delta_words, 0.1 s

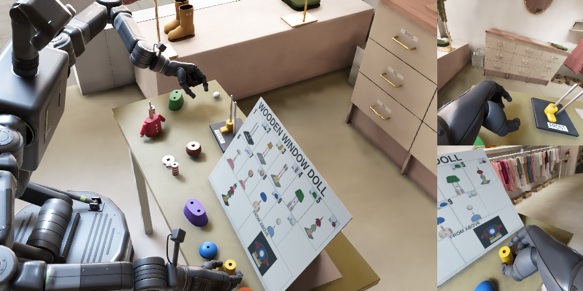R 33 953 551, 39 64 66, 86 0 -51, 22, tips 15 21 124, 15 73 125, 6 43 74, -10 40 66, -21 39 60. L -58 900 1196, 52 64 -56, -74 0 -68, 25, tips 15 -19 124, 15 -75 126, 7 -44 74, -10 -40 66, -22 -39 59. Base. Camera 982, 1 70 72, 100 -1 0

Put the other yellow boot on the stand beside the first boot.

R right 3 away 3 cw 1 close 1t500500500i500500500m500500499r500500500l500500500 L right 0 close 1t500500500m500500500r500500500l500500500 B500500500
